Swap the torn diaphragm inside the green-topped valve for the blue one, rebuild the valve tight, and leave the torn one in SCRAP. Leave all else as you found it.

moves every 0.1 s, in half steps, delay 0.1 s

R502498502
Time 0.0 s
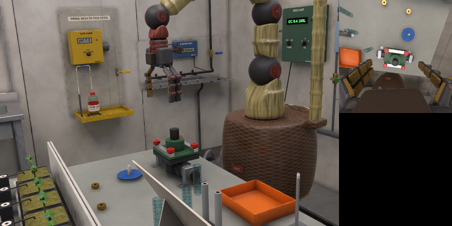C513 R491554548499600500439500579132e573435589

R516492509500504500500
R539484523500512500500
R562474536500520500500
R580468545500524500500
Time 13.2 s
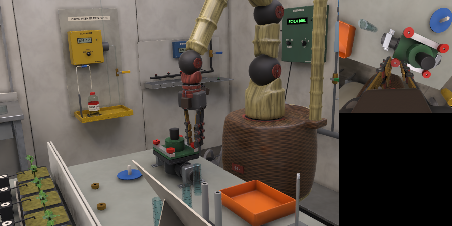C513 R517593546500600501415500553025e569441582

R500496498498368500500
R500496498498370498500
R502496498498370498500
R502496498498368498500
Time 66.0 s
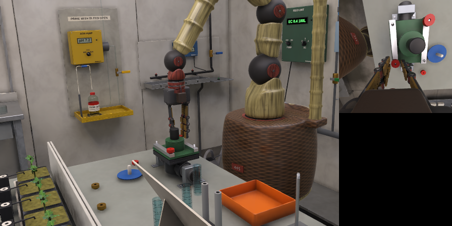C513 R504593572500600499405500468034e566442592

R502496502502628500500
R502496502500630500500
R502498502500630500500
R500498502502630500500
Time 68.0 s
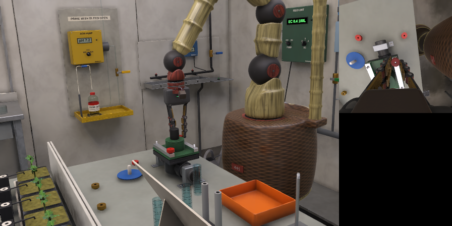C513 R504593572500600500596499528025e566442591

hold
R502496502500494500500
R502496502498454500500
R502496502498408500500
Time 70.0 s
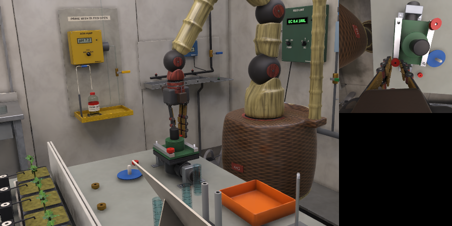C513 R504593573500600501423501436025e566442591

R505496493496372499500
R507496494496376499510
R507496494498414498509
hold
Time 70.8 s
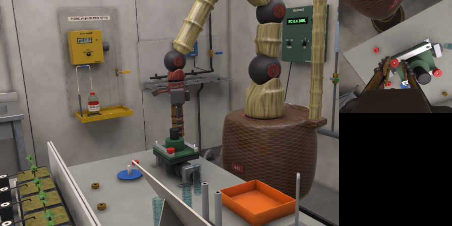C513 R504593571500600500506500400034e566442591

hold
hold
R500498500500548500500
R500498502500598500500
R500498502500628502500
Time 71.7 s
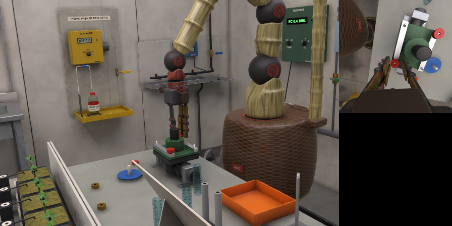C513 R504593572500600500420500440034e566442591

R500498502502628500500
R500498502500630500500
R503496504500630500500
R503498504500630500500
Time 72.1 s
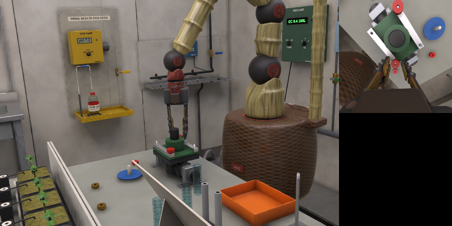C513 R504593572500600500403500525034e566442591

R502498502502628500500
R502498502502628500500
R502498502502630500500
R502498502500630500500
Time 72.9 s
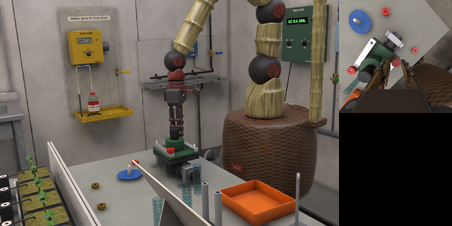C513 R504593572500600500546500589034e566441591

R500498500502622500487
R502498500500580500500
hold
R502498502500506500500
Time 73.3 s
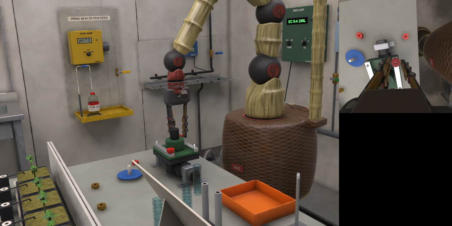C513 R504593572500600500595500531034e566442591

hold
hold
R500496502
hold
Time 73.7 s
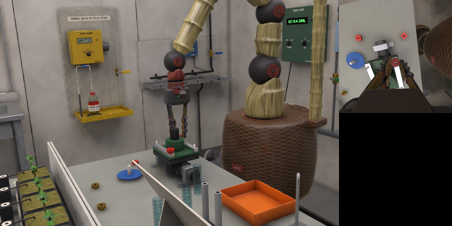C513 R504593572500600500596500528026e565442591

R500496502500500500493
R500496502500500500504
R500496502500492500500
R500496502498450500500
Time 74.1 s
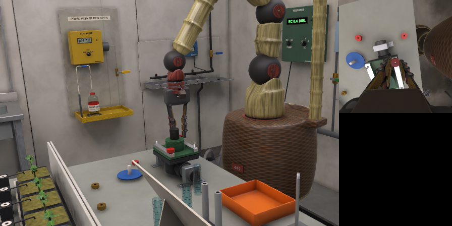C513 R504593572500600500596499528025e565442591

R500496502498404500500
R500496502498376500500
R498496502498370500500
R498496500498370500500
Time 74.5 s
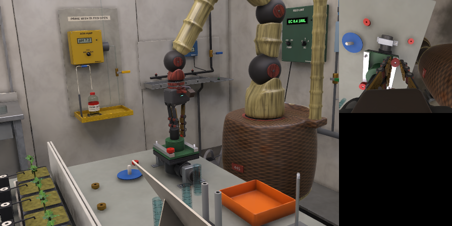C513 R504593572501600500567500574025e565442591

R498496500498372500500
R498496498498370502500
R498496498498370500500
R498496498498370500500
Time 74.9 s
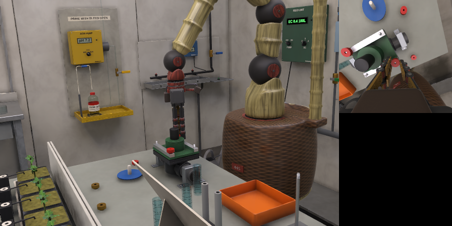C513 R504593572501600500484500599025e565442591

R499496496498372500500
R499496496496370501500
R499496496496370501500
R501496496498370500500
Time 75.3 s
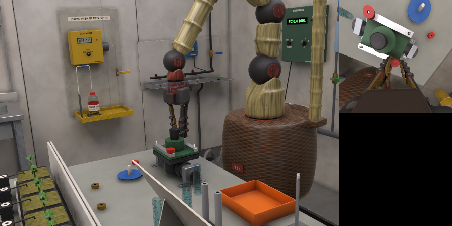C513 R504593573500600501413500549025e565442591

R501496496498372500500
R501496496498370500500
R501496496498370500500
R503496495498370500500
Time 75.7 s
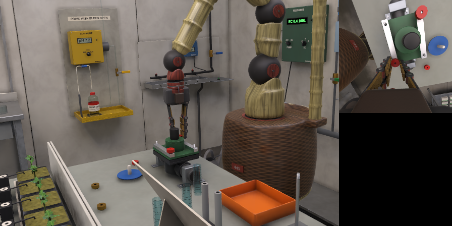C513 R504593572500600501407500463025e565442591

R504496497498370498500
R504496497498370498500
R504496497498380498510
R504496497498420500509
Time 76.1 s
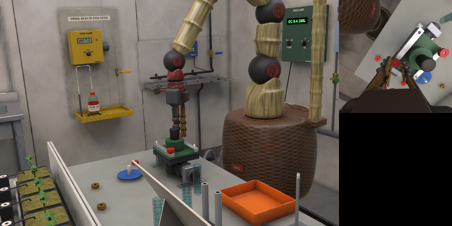C513 R504593572500600501471501404025e565442591

hold
hold
hold
hold
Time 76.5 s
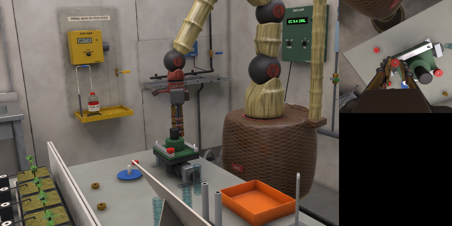C513 R504593572500600501507501400026e566442591

hold
hold
hold
R502498502500550500500
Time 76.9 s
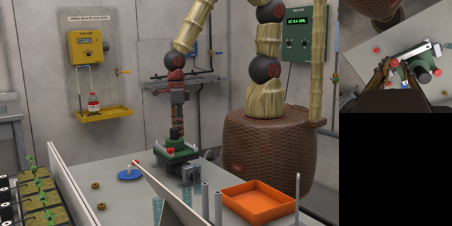C513 R504593572500600500506500400034e566441591

R500498502500600500500
R500498502500626500500
R500496502502628500500
R503496504502630500500
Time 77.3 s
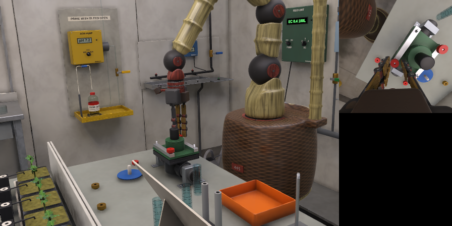C513 R504593572500600500444500417034e566442591

R500498502502630500500
R500498502500630502500
R500498502500628502500
R503496504500628500500
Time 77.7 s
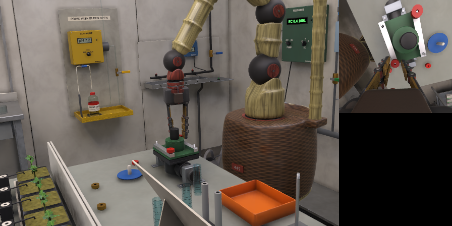C513 R504593572500600500400500492034e565442591

R503496504500630500500
R502498502502630500500
R502498502502628500500
R502498502500628500500
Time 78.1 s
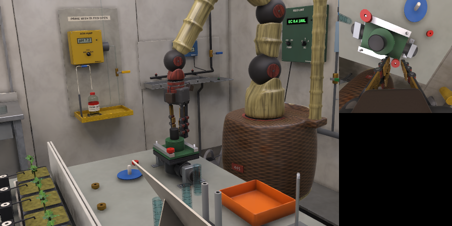C513 R504593572500600500431500573034e566441592

R502496502500630500500
R503496504500630500500
R502498502502630500500
R502498502502630500500
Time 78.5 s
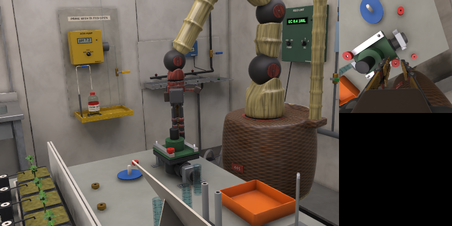C513 R504593572500600500514500599034e566441592

R502498500500630500500
R502496502500628502500
R502496502500620502487
R502496502500580500500
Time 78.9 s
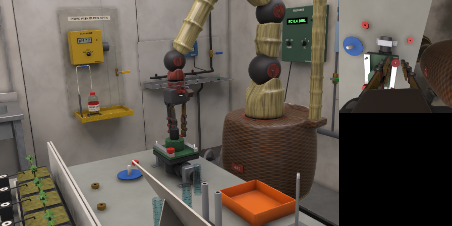C513 R504593572500600500586500551034e566441592

R502498500500534500500
hold
hold
hold
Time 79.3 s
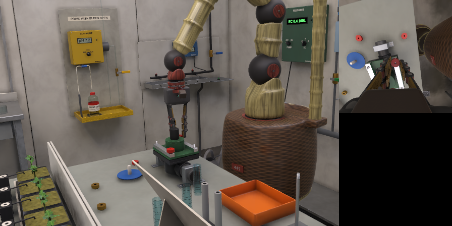C513 R504593572500600500596500528026e566441591

hold
R500498502500500500493
R500498502500492500504
R500498502500450500500
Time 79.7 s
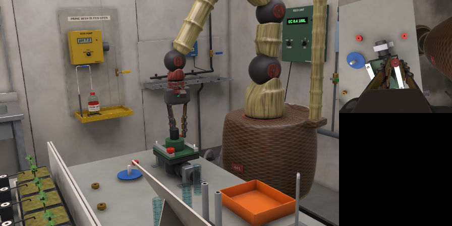C513 R504593572500600500596500529025e566441591

R500496502500404500500
R500496502498376500500
R500496502498372500500
R500496502500370500500
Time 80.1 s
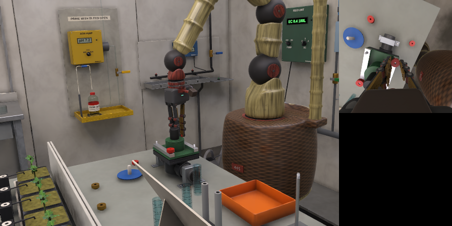C513 R504593572500600500559500581025e566441592

R500496500500370500500
R500496500500370500500
R500496500498372498500
R500496500498370498500
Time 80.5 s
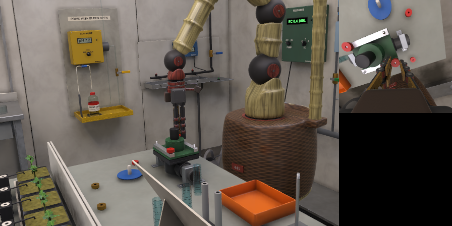C513 R504593572500600500473500596025e566441591

R500496500498370500500
R500496498498370500500
R500496498498372500500
R502496498498372500500
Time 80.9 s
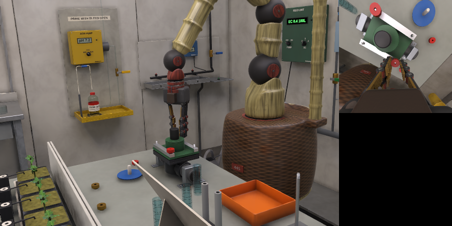C513 R504593572500600500408500539025e566441591

R502496498498370500500
R502496498498370500500
R502496500498370500500
R502496500498370500500
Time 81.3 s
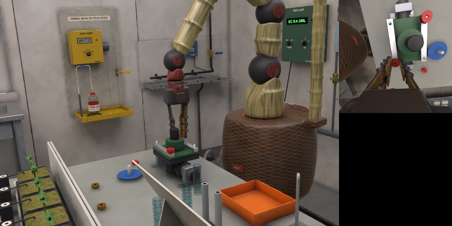C513 R504593572500600500412500453025e566441591

R502494500498370500500
R504492499498370500500
R504490499498380500500
R502490500500420500500
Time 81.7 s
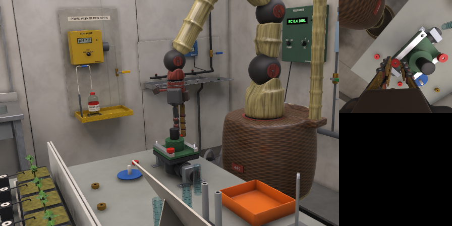C513 R504593572500600500482500402025e566441592

hold
R502496502500494500500
R502498502
hold
R502492502
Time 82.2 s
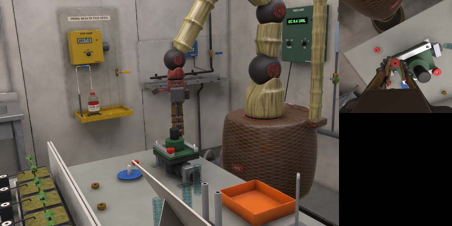C513 R504592572500600500507500400025e567441592

R502480502
R501466504500524500500
R500454510500568500500
R497456523500604500500
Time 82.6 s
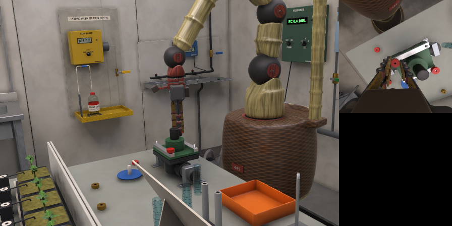C513 R504588572500600500502500400025e569440593

R490468541500616500500
R485484556502618500500
R482494563502618500500
R481498567502618500500
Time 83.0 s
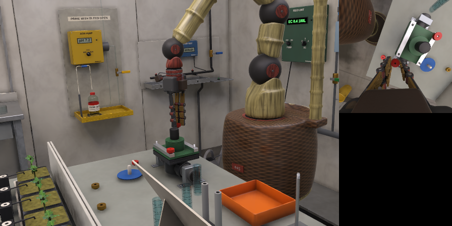C513 R502582579500600499432499426025e573438596

R481498567502618500500
R483500567502618500500
R486502562502618500500
R487510556502618502500
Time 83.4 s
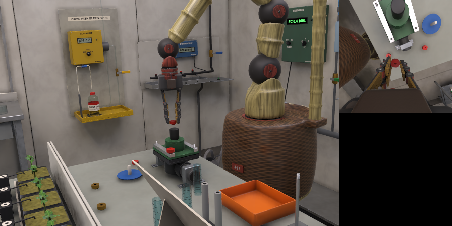C513 R498582592500600499400500500025e571438599

R489518545504618501500
R493528536504618499500
R495536527502618500500
R498546519500618500500
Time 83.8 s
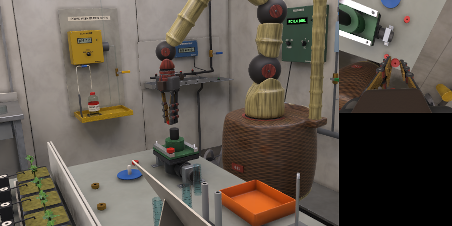C513 R496586602500600500432500573025e566440601

R500554510502618502500
R501560504502618502500
R502564502502618502500
R504564499500620500500
